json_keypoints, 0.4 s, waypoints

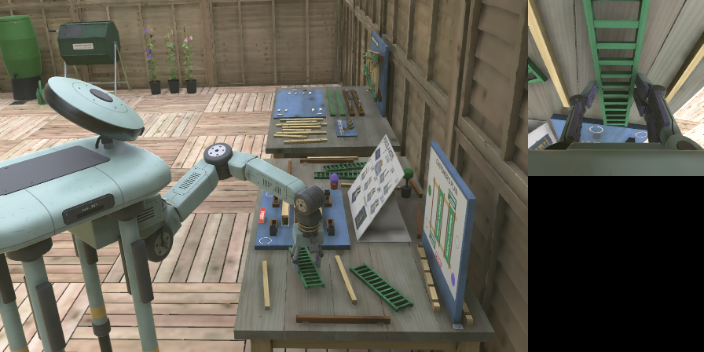R 608 -268 59, 12 16 -98, -80 60 0, 59. Base. Camera -473 -1183 962, 65 65 -39, 69 -72 -4
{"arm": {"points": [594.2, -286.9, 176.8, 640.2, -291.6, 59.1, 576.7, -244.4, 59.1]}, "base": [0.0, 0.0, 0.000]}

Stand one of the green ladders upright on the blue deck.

{"arm": {"points": [664.4, -227.5, 222.8, 692.8, -252.9, 103.8, 627.9, -228.4, 103.3]}, "base": [0.1, 0.2, 0.000]}
